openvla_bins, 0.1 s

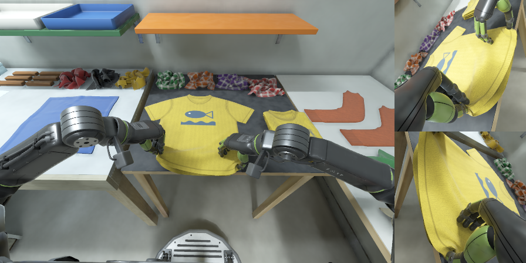R 116 96 521, -2 64 77, -70 -56 45, 53, tips 14 11 124, 21 80 125, 4 78 125, -12 79 122, -28 81 109. L -121 59 479, 5 62 79, -71 58 -40, 0, tips 13 -40 125, 22 -49 125, 2 -49 125, -12 -47 122, -27 -49 109. Base. Camera 472, 0 -66 -75

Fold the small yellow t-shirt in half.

128 128 128 128 129 127 116 128 128 128 128 128 128 128 127 128 128 126 128 128 128 128 128 128 128 128 128 128 0 128 128 128 128 128 128 128 128 128 128 128 128 128 128 128 128 128 128
